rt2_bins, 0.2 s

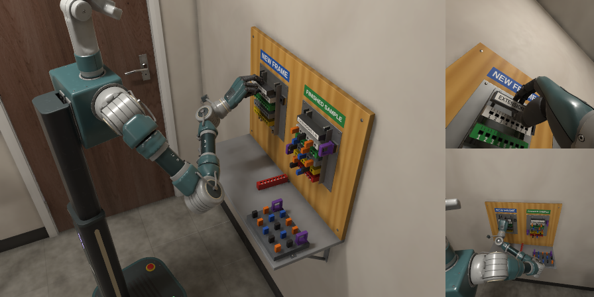R 579 -177 1258, 96 -23 -15, 13 -9 99, 16, tips 14 29 125, 25 59 126, 7 61 126, -10 42 56, -22 41 51. Base. Camera -281 -1131 1974, 46 64 -62, 80 -60 -3

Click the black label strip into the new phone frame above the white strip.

0 132 128 128 131 125 128 251 128 128 128 128 128 128 128 128 128 128 128 128 128 128 128 128 128 128
